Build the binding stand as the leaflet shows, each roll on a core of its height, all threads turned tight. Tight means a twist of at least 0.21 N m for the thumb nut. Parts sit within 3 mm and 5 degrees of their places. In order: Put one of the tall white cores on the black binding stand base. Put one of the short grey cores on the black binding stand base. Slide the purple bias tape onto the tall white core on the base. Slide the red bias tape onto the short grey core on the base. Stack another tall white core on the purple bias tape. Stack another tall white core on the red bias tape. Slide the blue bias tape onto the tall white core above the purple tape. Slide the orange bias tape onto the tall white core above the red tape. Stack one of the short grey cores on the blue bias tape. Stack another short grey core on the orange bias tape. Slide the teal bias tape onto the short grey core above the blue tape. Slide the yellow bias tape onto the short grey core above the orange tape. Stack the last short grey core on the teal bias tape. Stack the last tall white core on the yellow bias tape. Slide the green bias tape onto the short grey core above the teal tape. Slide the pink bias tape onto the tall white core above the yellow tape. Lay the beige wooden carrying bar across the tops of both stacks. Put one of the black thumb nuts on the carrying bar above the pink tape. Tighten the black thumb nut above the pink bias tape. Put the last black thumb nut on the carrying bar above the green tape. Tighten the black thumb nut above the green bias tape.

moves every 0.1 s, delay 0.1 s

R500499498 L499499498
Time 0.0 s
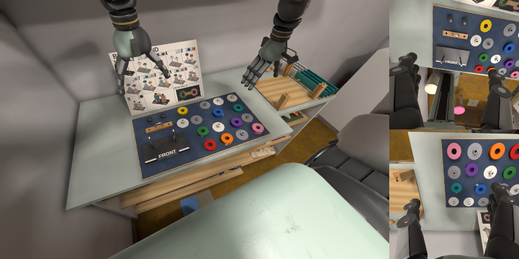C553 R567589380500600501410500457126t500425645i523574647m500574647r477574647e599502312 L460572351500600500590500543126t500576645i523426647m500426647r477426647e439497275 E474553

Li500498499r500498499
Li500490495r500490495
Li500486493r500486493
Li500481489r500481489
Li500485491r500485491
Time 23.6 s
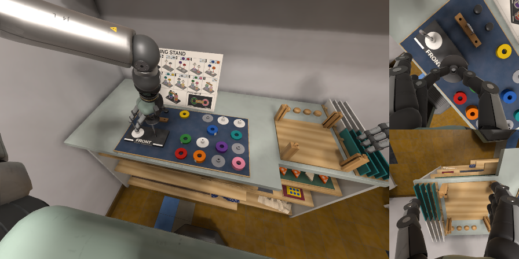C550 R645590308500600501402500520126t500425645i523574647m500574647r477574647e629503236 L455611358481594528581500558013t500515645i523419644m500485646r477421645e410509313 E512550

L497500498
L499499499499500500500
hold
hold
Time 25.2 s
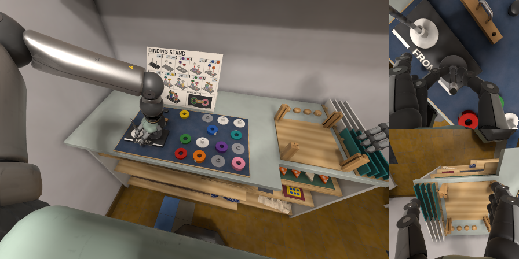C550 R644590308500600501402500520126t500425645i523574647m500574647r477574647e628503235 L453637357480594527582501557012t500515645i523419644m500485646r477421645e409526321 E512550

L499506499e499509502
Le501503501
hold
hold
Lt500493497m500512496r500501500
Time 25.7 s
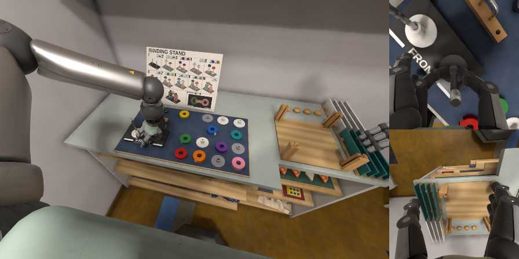C550 R644590308500600501402500520126t500425645i523574647m500574647r477574647e628503236 L453639357481594528582500557012t500515645i523419644m500484646r477421645e408530322 E512550

L500499499500500500500t500498499m500504499
Lt500501500m500499500r500499500
Lr500499500
Lt500501500
L499498499t500501500m500500499
L501491499t500503500m500498500
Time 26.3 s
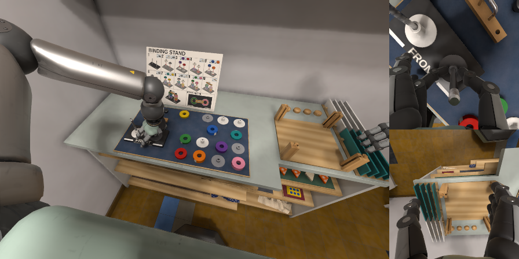C550 R644590308500600501402500520126t500425645i523574647m500574647r477574647e628503235 L454639357480594528582500557016t500516645i523419644m500482646r477421645e409530322 E512550

L506483498t500509500i500493496m500493500r500492496
L520482495t500512500i500488492m500488500r500487492
L534486492500499500500t500513500i500487492m500488500r500483489
L543492491500497500500t500512500i500487491m500489500r500485489
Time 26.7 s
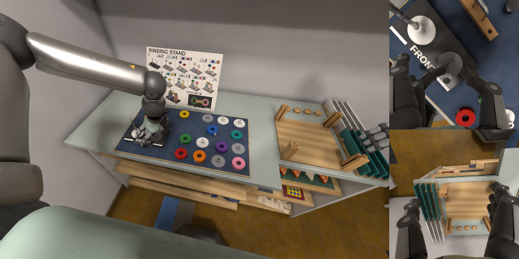C550 R644590308500600501402500520126t500425645i523574647m500574647r477574647e629503235 L458634356481594528582500557029t500523645i523413641m500476646r477415642e412527322 E512550

L547497490500497500500t500512500i500490492m500489500r500489492e551496512
L549500490500497500500t500512500m500489500r500494495e558491508
L548500490500497500500t500513500i500496496m500488500r500497497e556492504
L549499489500498500500t500512500m500490500e557492499
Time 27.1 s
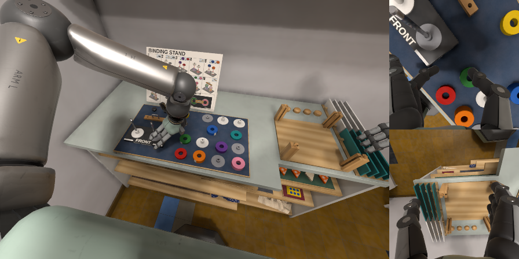C550 R644590308500600500402500520126t500425645i523574647m500574647r477574647e628503235 L478632352479594527580500560057t500537645i523402633m500462646r477398630e432524327 E512550

L548499489500498500500i500496496m500494500r500496496e556493495
L548500490500497500500r500496496e550501495
L548500490500497499500e547507494
L547500490500498499500e548503489
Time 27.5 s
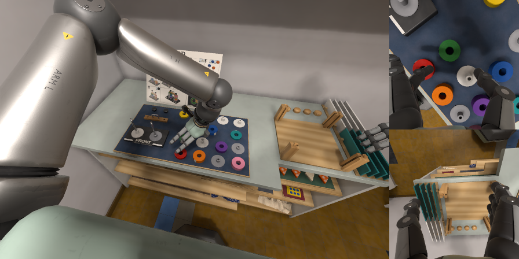C550 R644590308500600501402500520126t500425645i523574647m500574647r477574647e628503235 L500632348478594526577500564076t500547645i523402633m500453646r477401632e456522325 E512550

L547500490500498500500e550500484
L546499490500498500500i500496496e546505484
L540499491500498499500r500496496e538509486
L530500493500498499500
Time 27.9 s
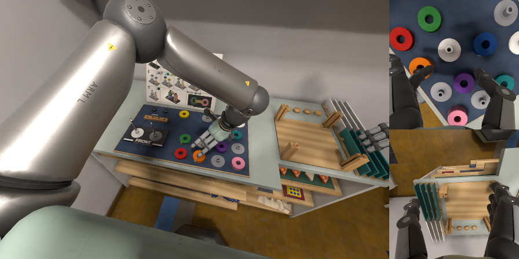C550 R644590308500600501402500520126t500425645i523574647m500574647r477574647e628503235 L524633344477594525575501567077t500548645i523402633m500453646r477402633e480524318 E512550

L518500496
L508499498i500496496
Lr500496496
L499499499
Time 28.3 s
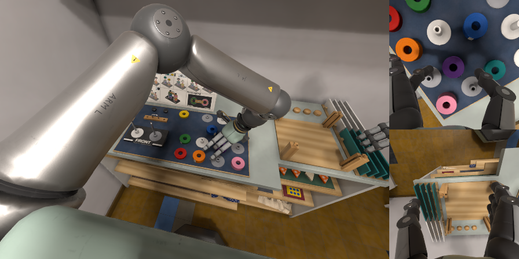C550 R644590308500600501402500520126t500425645i523574647m500574647r477574647e628503235 L531633342477594525573500568077t500548645i523403634m500453646r477402633e485525316 E512550

hold
L499500499t500499500i500495495m500502500
L499505499t500496500m500505500r500495496
L498511498m500505500
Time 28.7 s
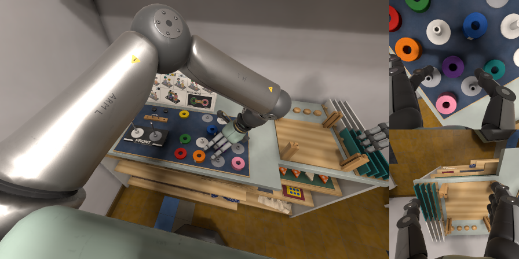C550 R644590308500600501402500520126t500425645i523574647m500574647r477574647e628503235 L531633342477594525574500568076t500548645i523403634m500454646r477402633e485525316 E512550

L498516498t500496500m500505500
L498518499m500505500
L499514499t500496500m500505500
L499510499t500496500m500505500
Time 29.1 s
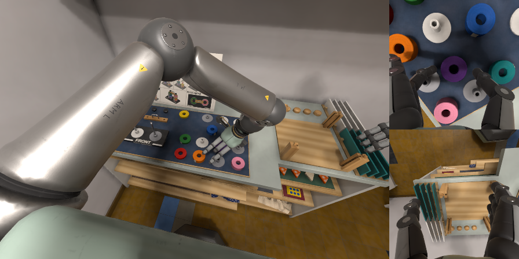C550 R644590308500600501402500520126t500425645i523574647m500574647r477574647e628503235 L531640342477594525574500568066t500544645i523402633m500460646r477399630e486530317 E512550

L498506499t500495500m500505500
L498503499t500495500m500505500
L499501499t500495500m500505500
L499501500t500495500m500505500
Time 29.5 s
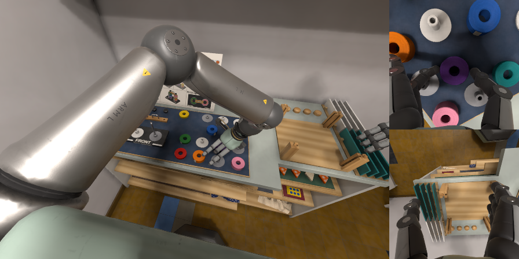C550 R644590308500600501402500520126t500425645i523574647m500574647r477574647e628503235 L531643342477594525574500568056t500539645i523402633m500466646r477398630e487532317 E512550

Lt500495500m500505500
Lt500498500m500503500
Lt500495499i500497497m500509498r500501501
L499498499t500491498i500501500m500516496r500504504
L497489499t500489498i500504503m500517496r500507506
L493477500t500488498i500504503m500518496r500507506
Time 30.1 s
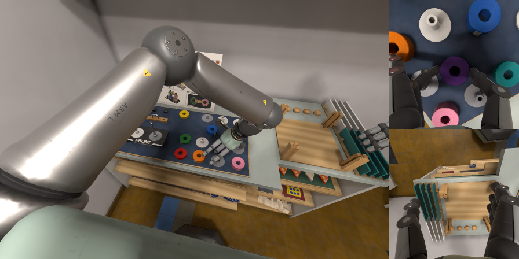C550 R644590308500600501402500520126t500425645i523574647m500574647r477574647e628503235 L531643342477594525574500568050t500536645i523404635m500468646r477400631e487532317 E512550

L481468503501498500500i500503502r500507505
L468464505500497500500i500501501r500506504
L460465507500496500500m500517496r500505503e464471505
L456468508500495500500i500499499r500506504e466466498
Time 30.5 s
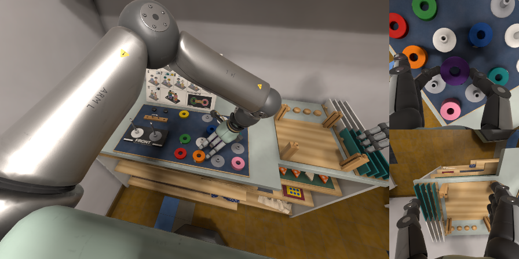C550 R644590308500600501402500520126t500425645i523574647m500574647r477574647e628503235 L523631343477594525572500569050t500536645i523412641m500469646r477409638e477523319 E512550

L455470508500495500500r500506504e465468496
L454471508499495500500e462475498
L452476508499494501500
L450482509500494501500i500497498r500500499
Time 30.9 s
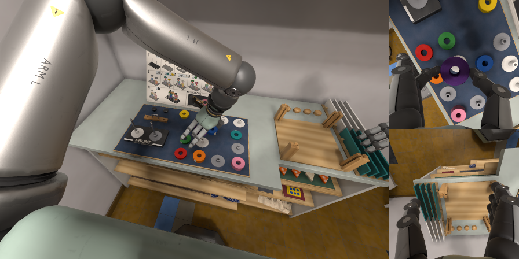C550 R644590308500600501402500520126t500425645i523574647m500574647r477574647e628503235 L504617347475594523567499574050t500536645i523415642m500469646r477415642e460509318 E512550

L448489510500495500500
L447494510500495500500r500501500
L446497510500495500500r500505502
L447499510500495500500e461499495
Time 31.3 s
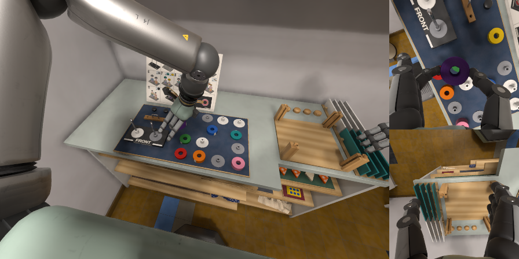C550 R644590308500600501402500520126t500425645i523574647m500574647r477574647e628503235 L481612352473594521560500580050t500536645i523415643m500469646r477416642e440505318 E512550

L447500509500495501500r500505502e463500494
L446499510500495500500e460507495
L446499510500495500500e458509493
L446500510500495500500
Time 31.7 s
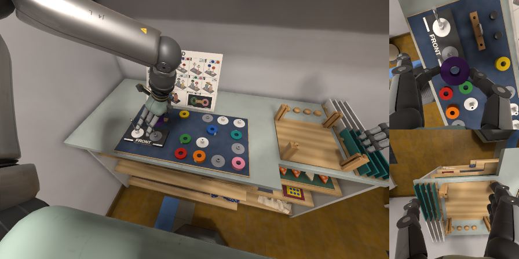C550 R644590308500600501402500520126t500425645i523574647m500574647r477574647e628503235 L458612356472594519554500584050t500536645i523415642m500469646r477422645e421505315 E512550

L449499509500495500500
L453499508500496500500
L464500507501497501500
L477500504501497501500
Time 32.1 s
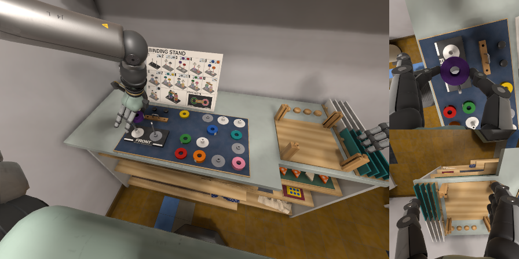C550 R644590308500600501402500520126t500425645i523574647m500574647r477574647e629503235 L436612361471594516548500588050t500536645i523415642m500469646r477422645e405509310 E512550

L489499501
hold
hold
hold
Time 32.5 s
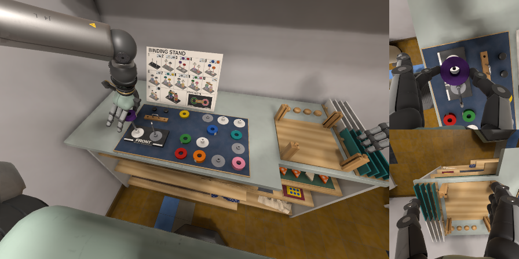C550 R644590308500600501402500520126t500425645i523574647m500574647r477574647e629503235 L430612362470594516546500589050t500536645i523415642m500469646r477422645e401510308 E512550

hold
hold
L499510499e503503504
L498522498e504508508
